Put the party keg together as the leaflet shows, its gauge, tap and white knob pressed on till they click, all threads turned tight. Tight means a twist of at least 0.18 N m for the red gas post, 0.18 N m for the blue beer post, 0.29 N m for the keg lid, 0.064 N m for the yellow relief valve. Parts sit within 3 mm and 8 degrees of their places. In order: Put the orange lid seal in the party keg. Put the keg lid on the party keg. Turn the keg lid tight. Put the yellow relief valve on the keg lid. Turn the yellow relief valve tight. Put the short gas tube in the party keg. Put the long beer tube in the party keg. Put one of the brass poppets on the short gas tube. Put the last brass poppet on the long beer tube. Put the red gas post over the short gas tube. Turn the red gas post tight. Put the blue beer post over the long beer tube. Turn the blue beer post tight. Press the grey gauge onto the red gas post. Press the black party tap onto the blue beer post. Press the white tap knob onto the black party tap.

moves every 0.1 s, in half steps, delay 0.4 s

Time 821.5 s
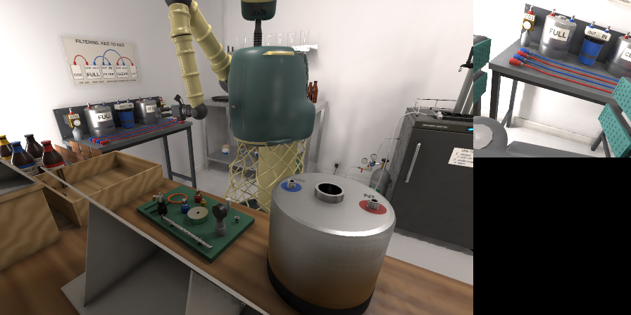C522 R403550544411507544545502590112e440427525

hold
B500500502
B500500508
B501500516
B501500524
R500500498 B501500532
R502500498 B501500540
B501500546
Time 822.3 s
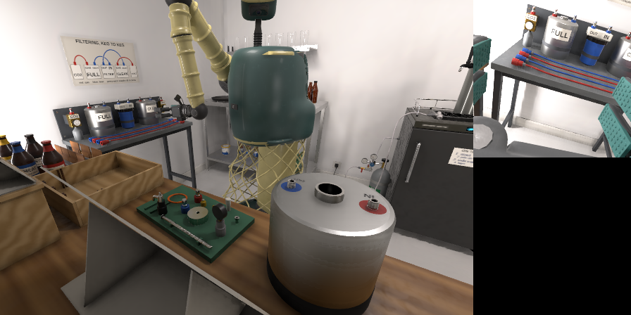C522 R403550542410507543543502590112e440427524

B502500553
B502500559
R500500498 B502500564
B502500570
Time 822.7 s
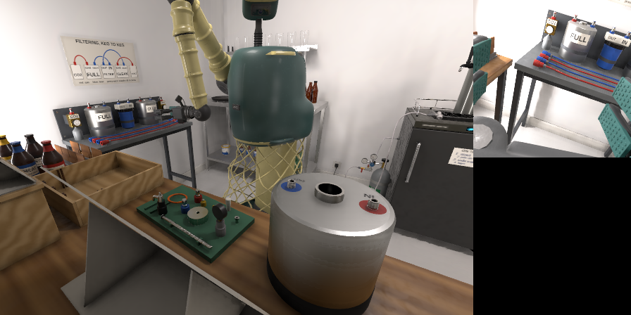C522 R406551528406507533534502594112e444427515

B503500574
B503500577
B503500580
R502498500 B502500582
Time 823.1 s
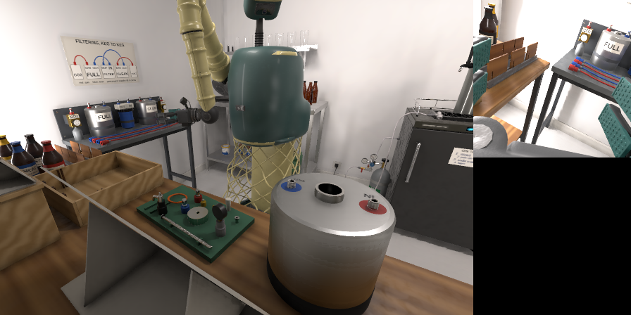C522 R415551504402507516516502599112e454427499

B502500584
B503500583
B503500583
B503500582
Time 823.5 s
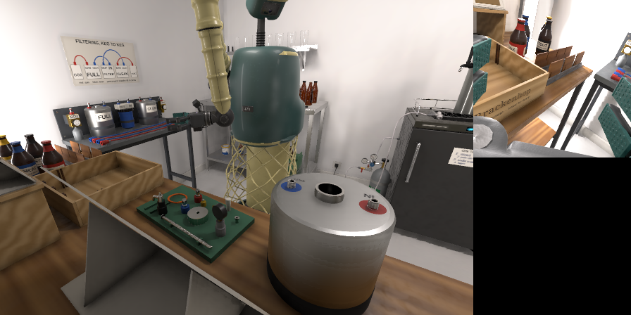C522 R432551475401507492492502600112e471427480

B503500581
B503500577
R500500500 B502500574
B502500570
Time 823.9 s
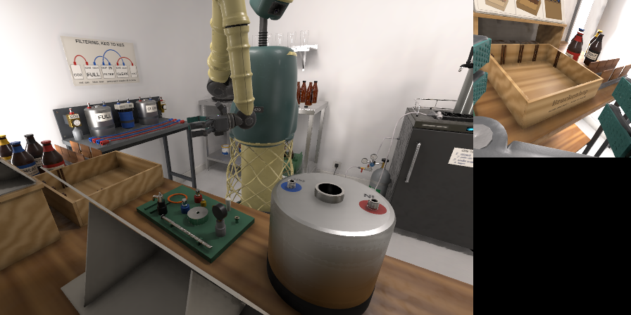C522 R458551451406507468468502595112e494427466

B502500565
B502500560
R498500500 B502500553
B502500547
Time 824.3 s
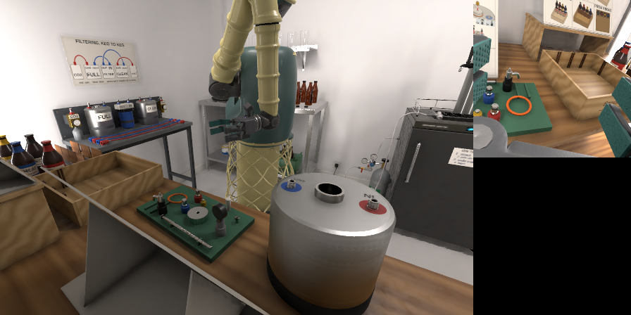C522 R486551435416507447447502585112e519427457

B502500540
B501500532
R498500502 B501500525
B501500517
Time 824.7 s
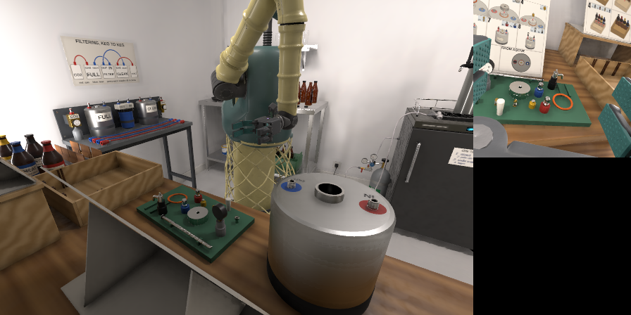C522 R509550427426507433433502574112e538427455

R498500500 B500500508
hold
hold
R480486497500506500460 B500500500
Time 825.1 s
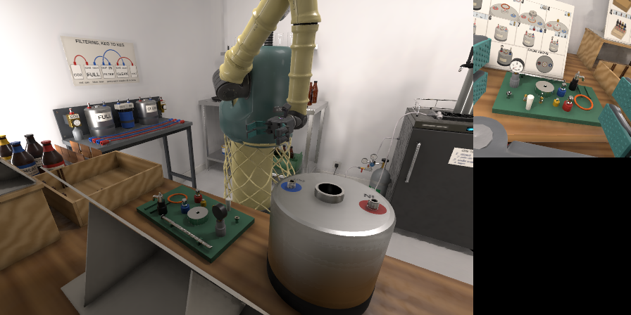C522 R521550425432507427427502568112e549427455

R456474492500514500460
R425476487500526500460e441476483
R401484484500536500460e427486467
R391494479502538496460e416488462
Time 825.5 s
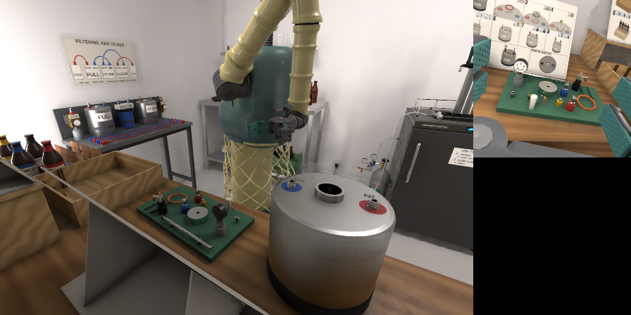C522 R522550425433507426426502568112e551427455

R389500477502534492468e406486464
R387504479505528488500e391482469
R389510479509520482500e375476480
R389514479511514472500e348468495
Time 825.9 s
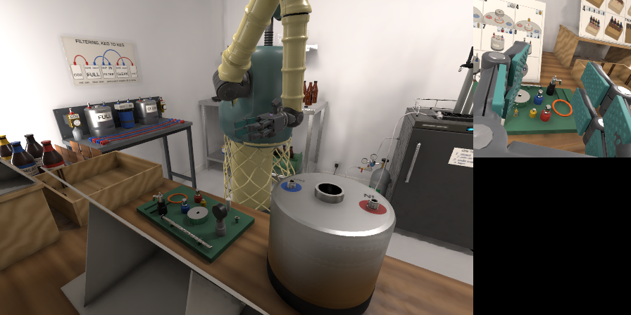C522 R504546422419508442442502582046e539422452

R389518479512510466500e333462515
R389522479514506459500e356452548
R395528479518502451500e393444573
R411530482520498447500e418446580
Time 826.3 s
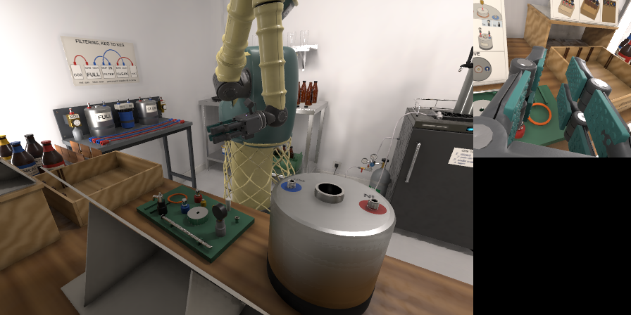C522 R480548417411520459459503591024e516418446

R423534485518498447500e425460573
R435542487516498453500e406484548
R449548488514496463500
R470544495507498476500
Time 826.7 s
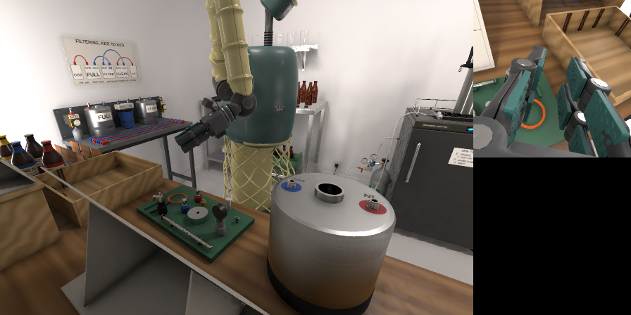C522 R457554413420551468465504593024e486409454

R490532498502498490500
R502516500
hold
hold
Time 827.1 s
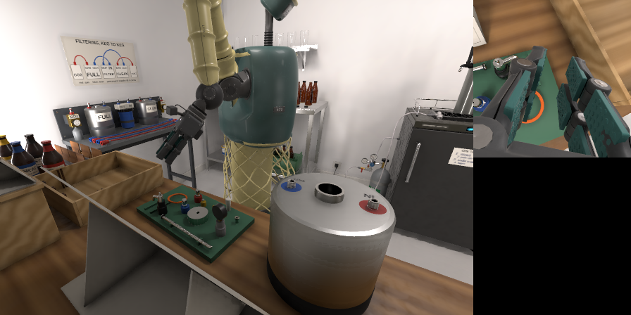C522 R444564410441577474465505593024e467405464

hold
R510520510
R517542519e490530458
R513570515e481554429
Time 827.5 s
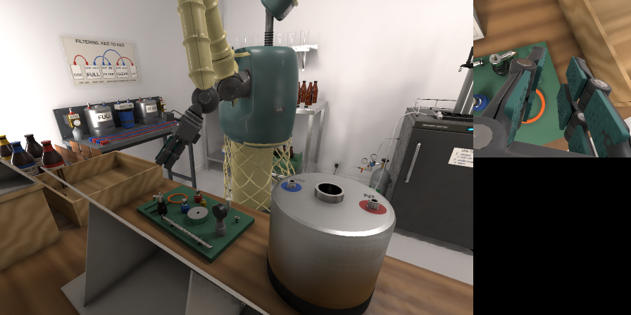C522 R444567410443578474464505593024e462408461

R504588506e476572413
R502590502e476578415
R502578502e479572429
R502554502
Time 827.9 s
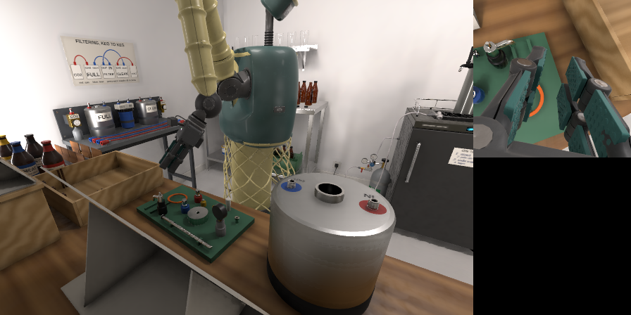C522 R446573413443578474464505593024e462411457

R500534502
R500516500
R502506500
hold
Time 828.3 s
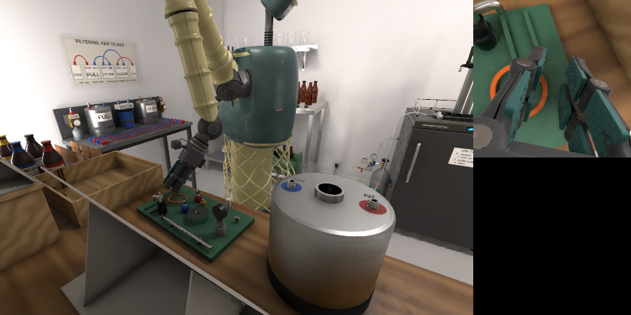C522 R446591413443578474464505593024e457426439

hold
R502502500500500498476
hold
hold
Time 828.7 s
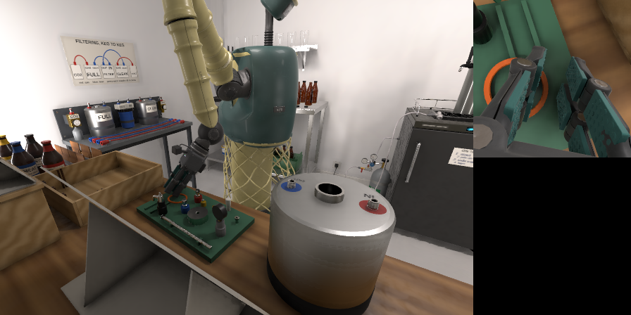C522 R446594413443578474464505593024e456431435

hold
hold
hold
R502486498
R504466496
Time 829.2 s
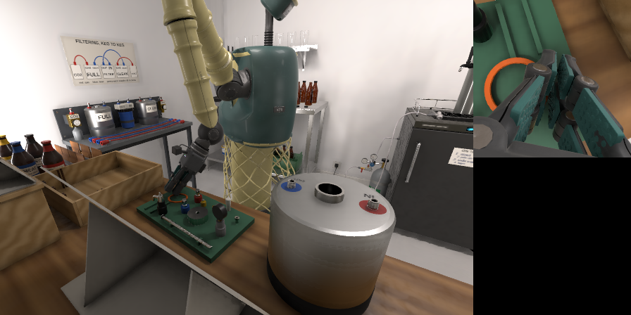C522 R446594413443578474464505593005e456431435

R515442489500492502500
R533426477502484502500e533436558
R548422462504476502500e543434562
R556430452504470500500
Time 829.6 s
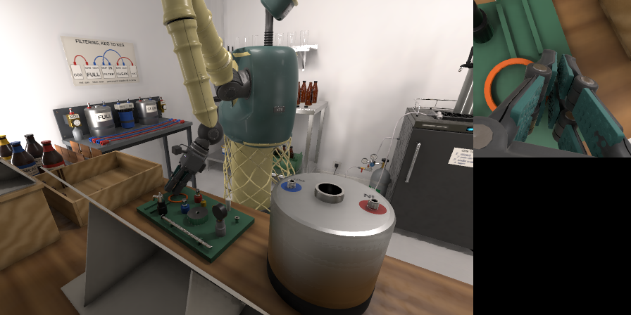C522 R446592413444578474464505593005e457428438

R565436445504466500500
R569440443504464500500
R569444443504464500500
R571448441504464500500e532470535
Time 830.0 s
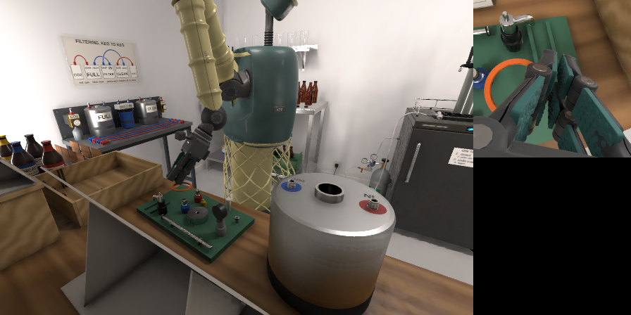C522 R452579408446578469454503589005e463417447

R571452441504464500500
R571454439502466500500
R575456439502464498500
R577456439502464498500
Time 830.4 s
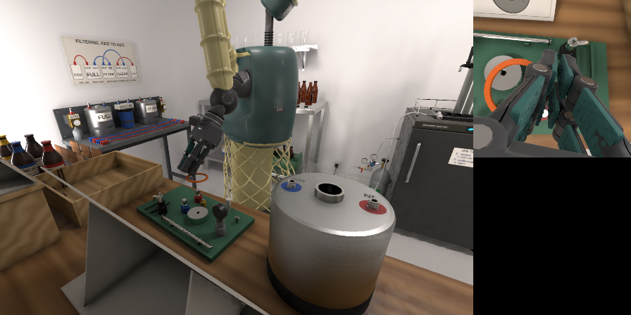C522 R466566396455579459433500574004e475408458

R575458439502464500500e527492515
R575462437504464500500e526494509
R575464437504464498500e526498505
R577464437502464498500e520500499
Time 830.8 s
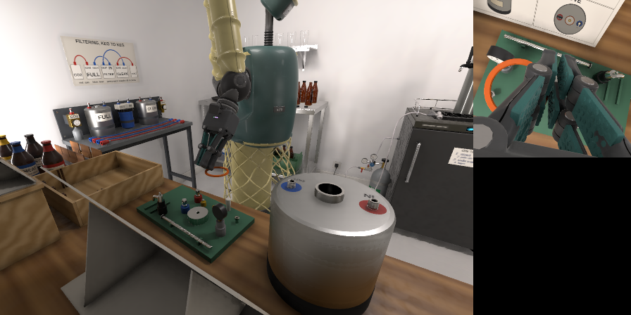C522 R482556383467580450416499554004e483403464

R577466437502464498500e496506490
R575468435502464498500e459514476
R575472435502464498500e424524463
R575474435502464496500e406536450
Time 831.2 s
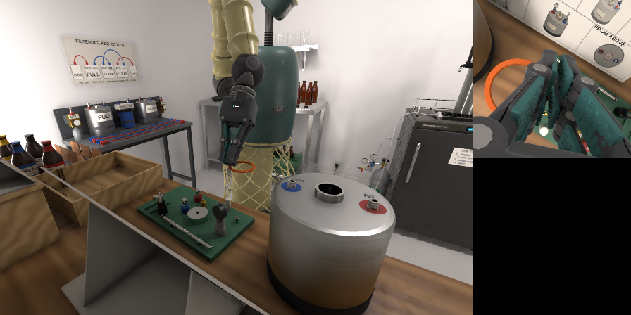C522 R500547367483582445404498526004e492402466

R577478435502466496500e407548442
R577484435502466498500
R571492439500472498500
R563502445500480496500
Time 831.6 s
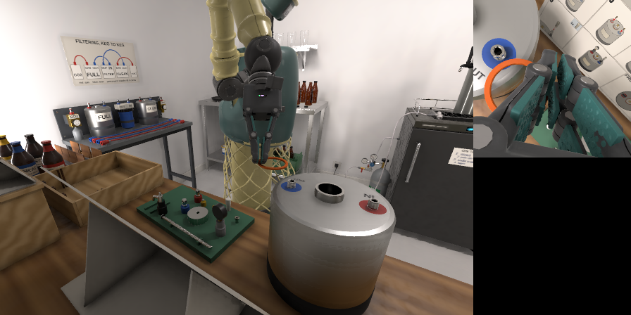C522 R515541355496583444400497503004e483404461

R546512462500488498500
R525520479
R510520492
hold
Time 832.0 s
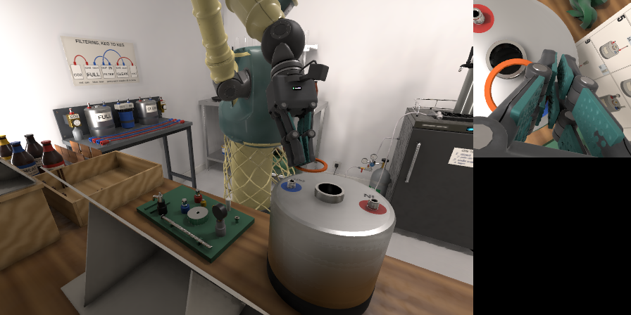C522 R531537341510584447402499479004e468415448

hold
R498500502
hold
R502502500500500504500
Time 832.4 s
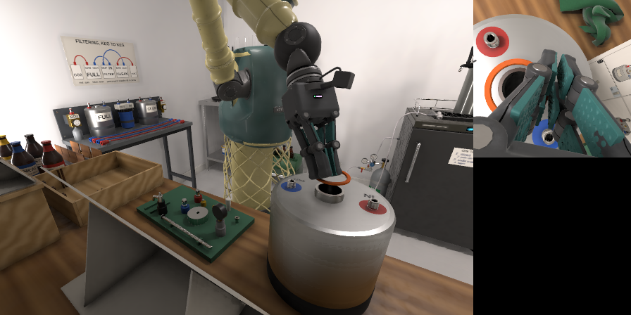C522 R538541336514584447403500474004e470421441

R506506500497500512500
R508512500495500518500
R510514500495500518500
R506514500495500514500
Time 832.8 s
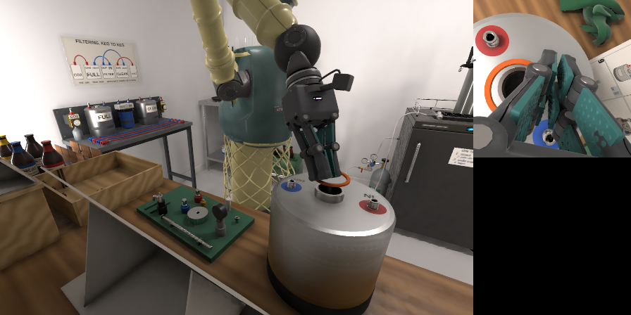C522 R538541336514584447403499474004e470421441

R498518500498500510500
R498516500
hold
hold
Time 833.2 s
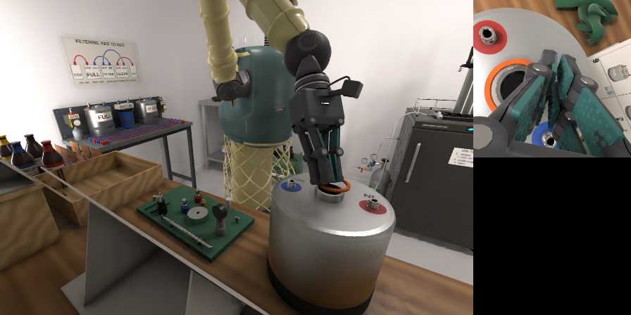C522 R539544336504583445404488474004e484418442

hold
R500500500500500500518
hold
hold
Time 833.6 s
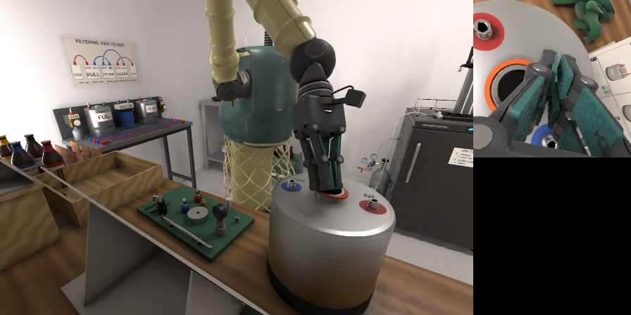C522 R539546335502583444405485474004e487419442

hold
hold
hold
hold
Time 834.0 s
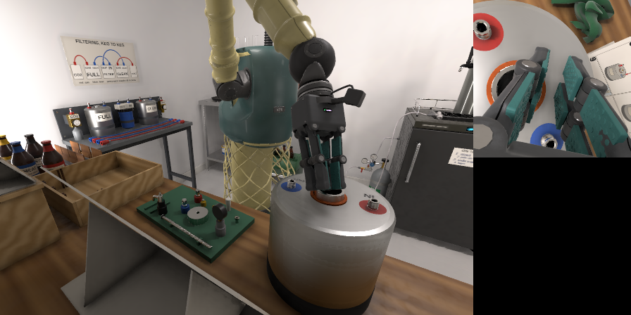C522 R539546336502583444405485474024e487419442

R496476504500504500540
R490452508500510500540
R467442525498524498540e490464544
R442452541496540494529e511452561
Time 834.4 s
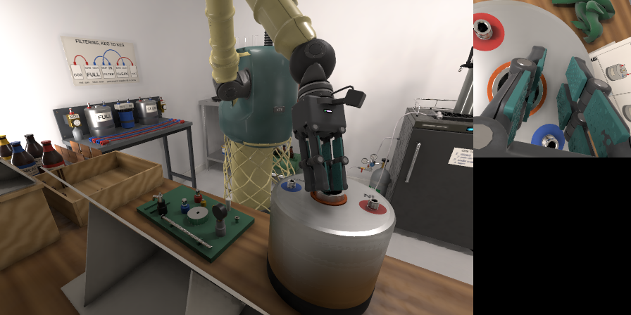C522 R539546335502583444405485474024e487419442

R426476551492548490500e541450568
R420500552491554488500e563458563
R420518552491554484500
R422528553493552482500
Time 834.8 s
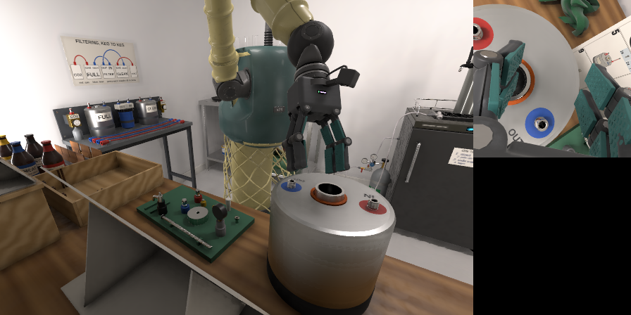C522 R532536340494582444401487491064e486411450

R422536553497552478500
R424542551501552474500
R426546549505550474500
R430550547511548472500
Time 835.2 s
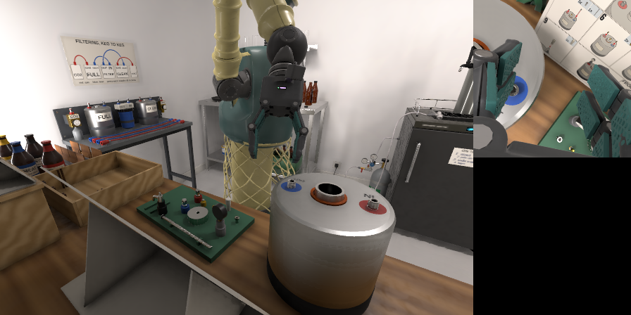C522 R517538350483580443403498526069e496405460

R432550547515548473500e385512473
R434552545519546473500e365522468
R438556541523544473500e363532468
R444558540525544475500e367542468
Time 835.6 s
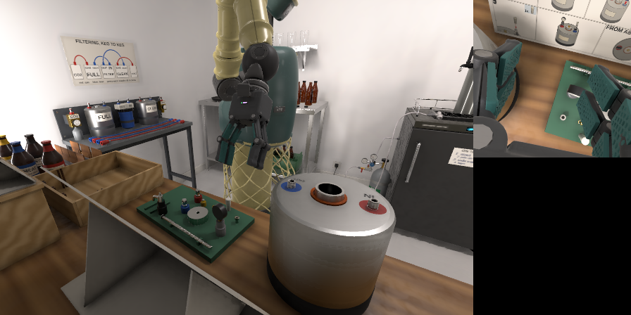C522 R500547361478585451421514560069e500404463

R448560540527546477500e375550468
R450562538527546477500e389554469
R452568534525546477500
R457572530521546481500
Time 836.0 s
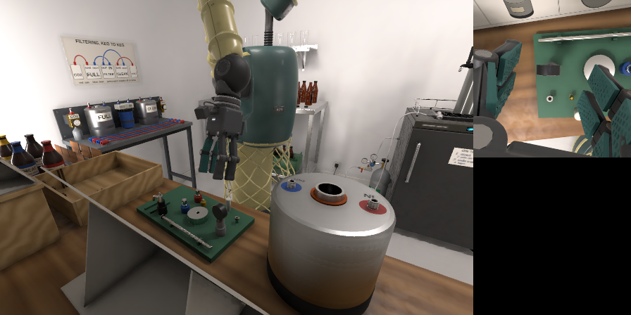C522 R487559371483594471450517585069e474408457

R467572523515536485500
R477570517509526488500
R490554510502514494500
R496536504500506500500
